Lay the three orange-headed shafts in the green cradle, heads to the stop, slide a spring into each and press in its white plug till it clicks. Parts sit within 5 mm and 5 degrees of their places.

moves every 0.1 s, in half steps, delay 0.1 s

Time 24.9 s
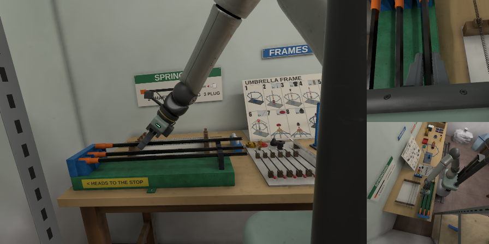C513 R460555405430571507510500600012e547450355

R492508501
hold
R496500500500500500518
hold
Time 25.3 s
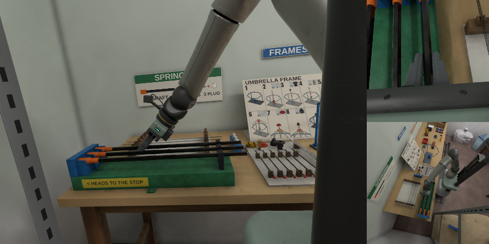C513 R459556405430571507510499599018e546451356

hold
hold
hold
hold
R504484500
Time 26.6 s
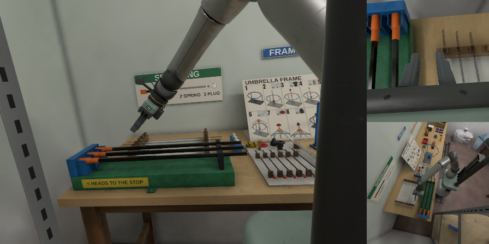C513 R449542427431572507510499600023e539456360

R477500540
R492498517
hold
R500500500
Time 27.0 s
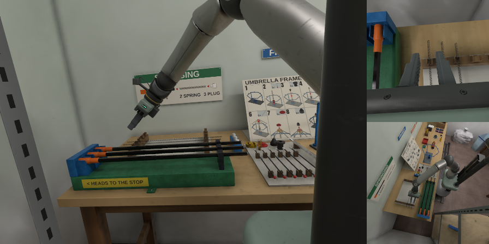C513 R446542432431572507510499600023e536460363

hold
R500502500
R506510501500500498500
R516524500498500498497
R530546498498500496500
R541566497499500494500
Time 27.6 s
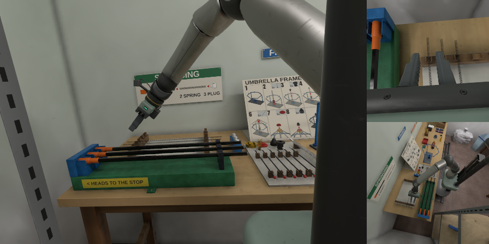C513 R449545432432573507510500600020e537461365

R537576496501500494500
R529572497500500496500
R514556498
R506536501
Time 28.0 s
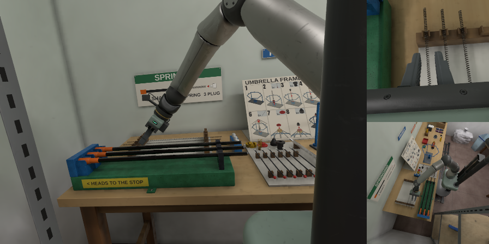C513 R456561432434575507510499600020e538464369

R500518498
hold
hold
R500500502500500498480
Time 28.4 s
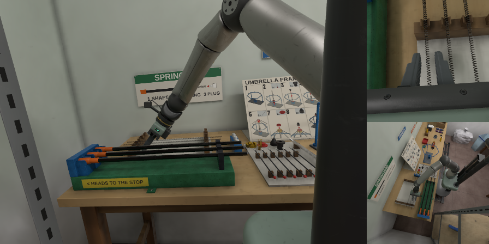C513 R456564432435575507510499600020e538465370

hold
hold
hold
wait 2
R500484500
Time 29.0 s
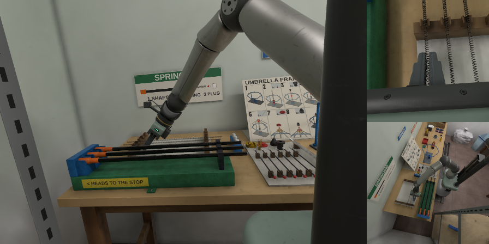C513 R456564432435576507510499600004e538465370

R502464500
R504434496
R515416492498500500500
R543422477496500502500
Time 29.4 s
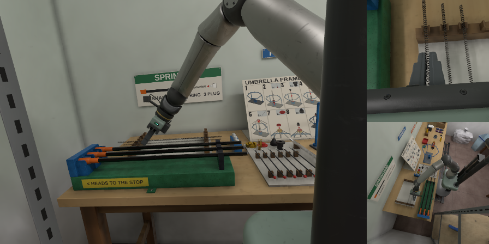C513 R458551431435576507510499600004e540459364

R571446462494500501500
R592472450490500501500
R606492440488500501500e554458454
R612500437490498501500
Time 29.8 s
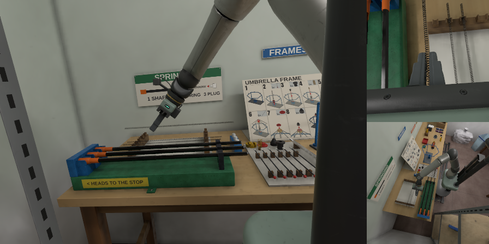C513 R473544422434575503510505599004e552448354

R612500437490498499500
R614502439488500499500
R614502439488500501500
R614502439488498501500
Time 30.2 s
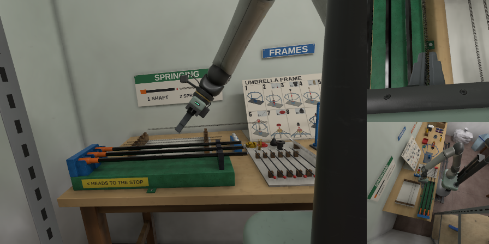C513 R498544409434575498510512599004e563441343

R614502439490498501500
R612502438490500499500
R614500437488500499500
R614502437488498501500
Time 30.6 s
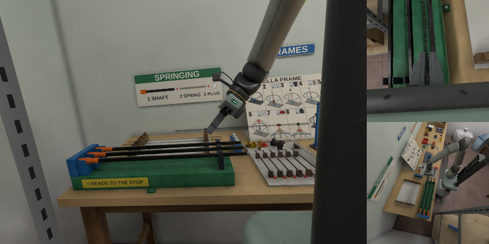C513 R523544395433574492510519598004e571437333

R614502439488498501500
R614500439488498501500
R614502439490498499500
R610506440490500499500
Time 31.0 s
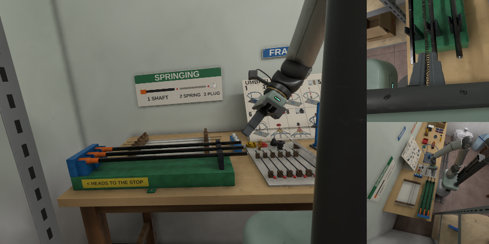C513 R550544380433573485509528596004e576436327

R599512445490500501500
R575534460492498499500
R545556477494498499500
R521556490
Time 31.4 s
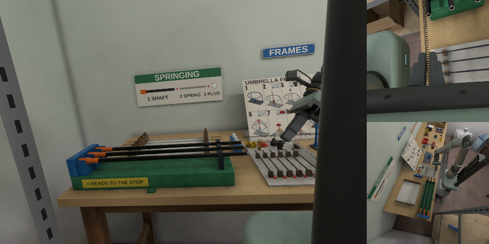C513 R566549371432571482509533594004e580437333

R508542497
R502522498
R500508500
hold
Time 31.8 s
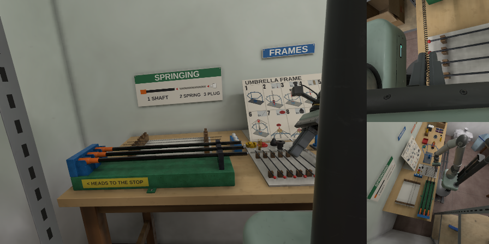C513 R567556370432571481509534594004e581439339

hold
hold
R496500502
R492500501
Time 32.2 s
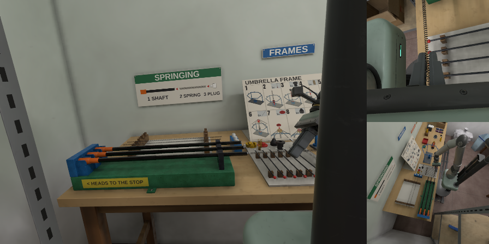C513 R567556370432571481509534594004e581439339

R490500501
R492500501
R492500501
R492498501
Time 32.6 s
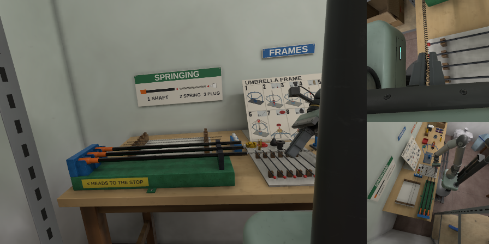C513 R565556371433571481509534594004e580439338

R494498501
R496500502
hold
R498500500
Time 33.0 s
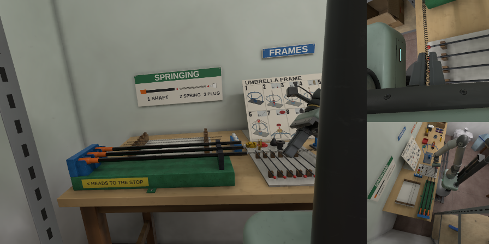C513 R564556371432571481509534594004e580439338

hold
hold
R490500501
R474500501
R453500503
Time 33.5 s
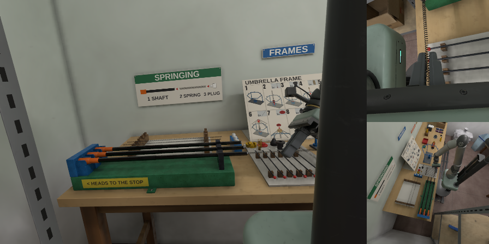C513 R560556371433571481509534594004e579439338

R437500507
R429500508
R431500508
R449498506
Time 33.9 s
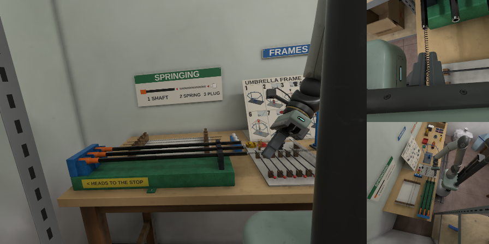C513 R547556372433571481509534594004e576438336

R468498502500500500511
R486500500
hold
R500500500
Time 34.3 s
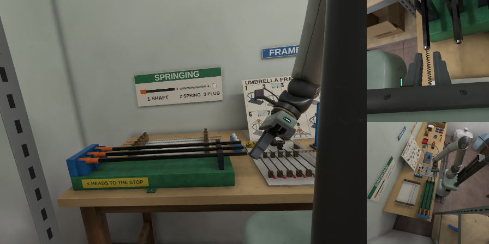C513 R542556373433571481509534594015e575438336

R502500500
R512500499502500498500
R529502497502500496500
R553502494503498492500
R577502493506496487500
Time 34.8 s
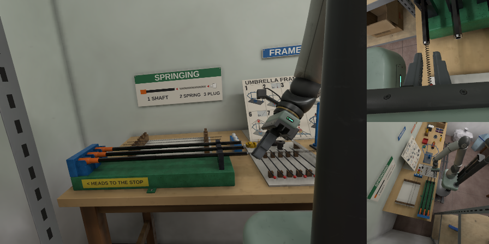C513 R549556372435574481510532594015e576438334

R592502491506496485500
R600504489506496485500
R598504491506494485500
R588504492506494485500
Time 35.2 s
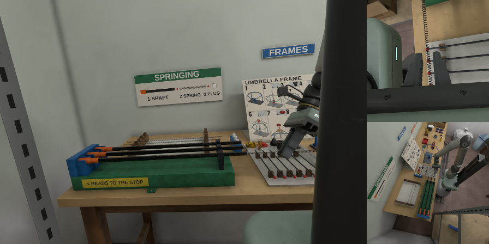C513 R570557370444581483510526596015e579437331

R563504495503496488500
R539502496503498492500
R518502498
R506500501500500498500
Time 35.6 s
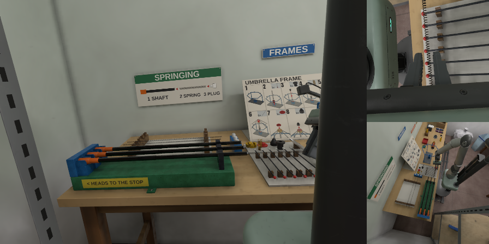C513 R579557369449585484510523597015e580437330

hold
R498500500500500500485
hold
hold
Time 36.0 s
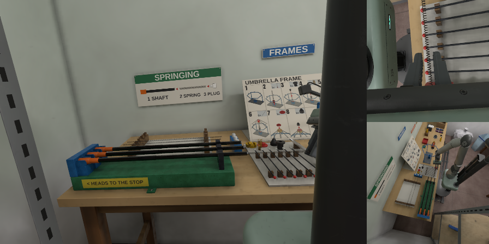C513 R579557369450585484510524597004e580437330

hold
R498500500
R488500501
R473500503
R447498506
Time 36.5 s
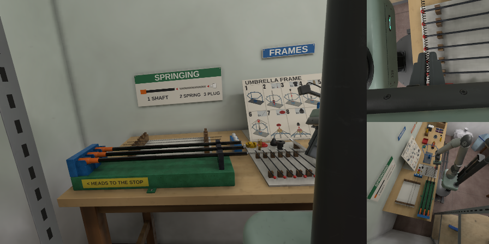C513 R578557369450585484510524597004e580436329

R423498507
R407500507500500500500
R402498509
R404498509
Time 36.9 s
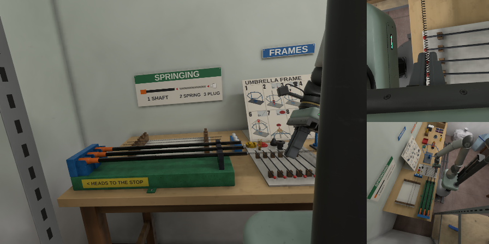C513 R558557371450585484510524597004e576436326

R414498508
R439498507
R463498504500500502511
R484500502
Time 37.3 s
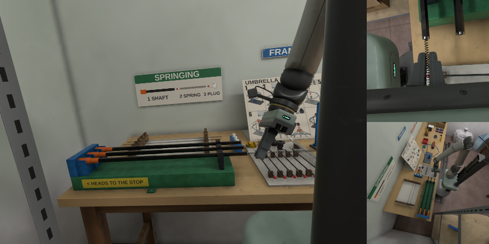C513 R544557373450585484510524597004e574436326

hold
hold
R502500500
R512500499
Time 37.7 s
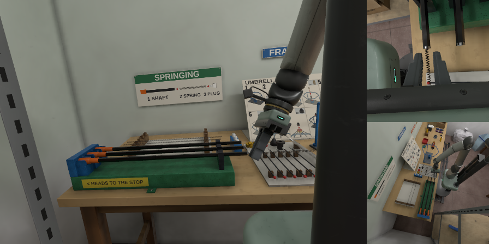C513 R543557373450585484510524597015e574436326

R529500497
R553500494
R577500493
R592500491
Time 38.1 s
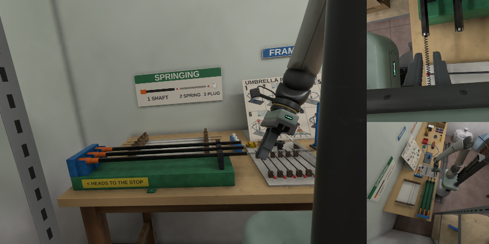C513 R554557372450585484510524597015e576436326

R596500491
R594500491
R586500492
R563500495
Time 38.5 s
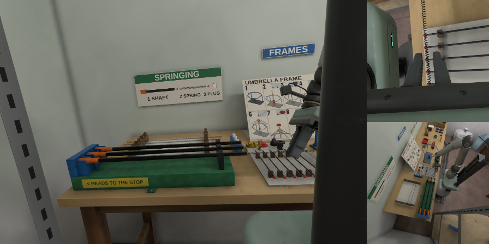C513 R574557370449585484510524597015e579436328

R539502496
R516502498
hold
hold
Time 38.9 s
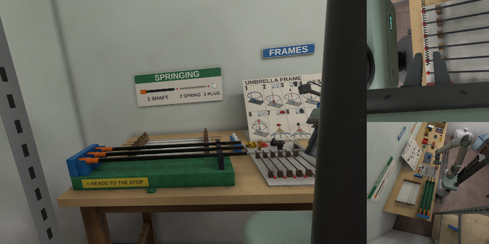C513 R579557369450585484509524597015e580437329

R500500502500500500485
hold
R500500500
hold
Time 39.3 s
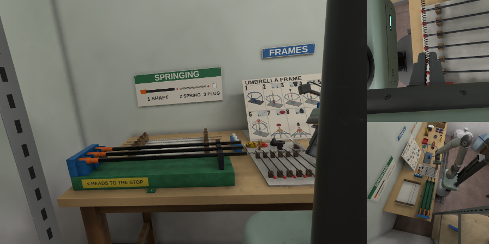C513 R579557369450585484509524597004e580437329

R494500499
R482500502
R459500503
R435500507
R414498508
